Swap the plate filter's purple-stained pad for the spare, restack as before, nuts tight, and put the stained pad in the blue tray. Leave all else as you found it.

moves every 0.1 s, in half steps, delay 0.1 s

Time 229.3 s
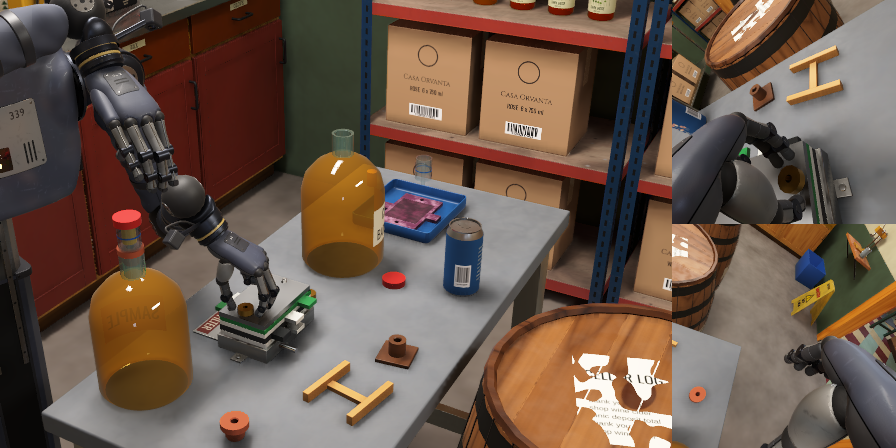C528 R435629540500600500568500427096t515488623i521606624m504606625r487607622l472604602e355599510 L462720592500600500402500521036t515479624i524427625m507427626r490460566l479461559e419714663

L512500499497500488500
L521500511497500490500
L527500522t500499500
L537500516t500496500
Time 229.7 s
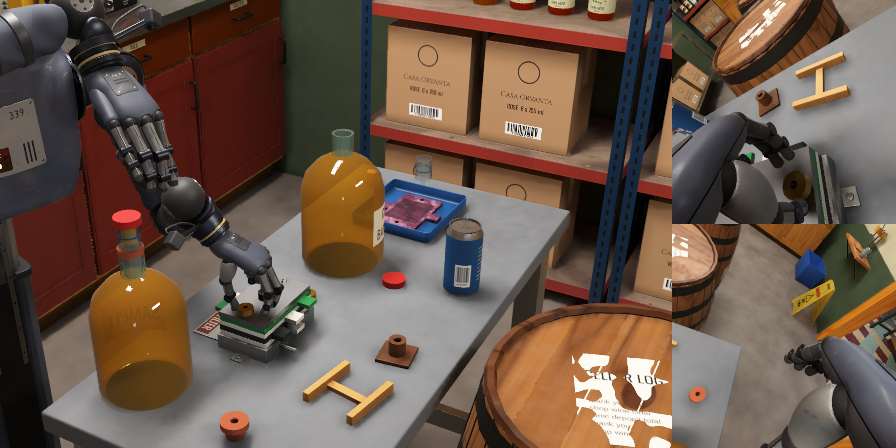C528 R435629540500600500568500427096t515488623i521606624m504606625r487607622l472604602e355599510 L465720593506600498402506521041t515483624i524427625m507427626r490460566l479461559e419713666

L544502499t500494500
L537502478t501492500
L520500463t503491500
L495500458t505493500e512502463
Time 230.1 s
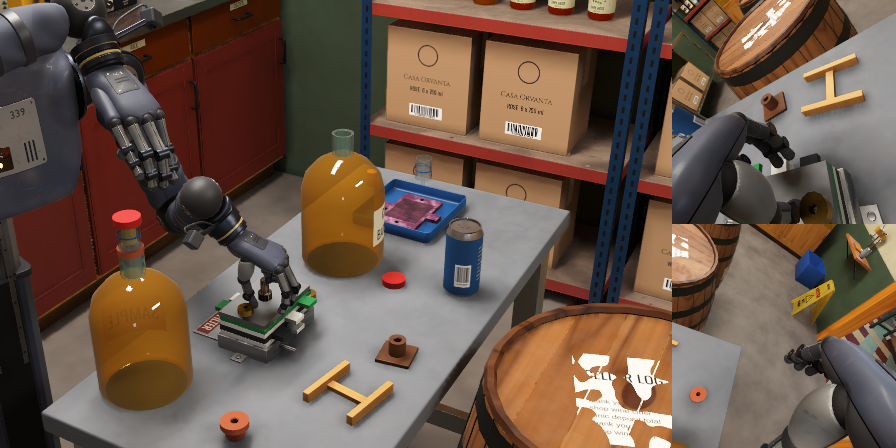C528 R436629540500600500568500427096t515488623i521606624m504606625r487607622l472604602e355599510 L472720592506600498402506521037t510479624i524427625m507427626r490460566l479461559e422712666

L474500462t507498500e500504470
L456502477
L450502495t504506500
L459502523502500506500t501507500
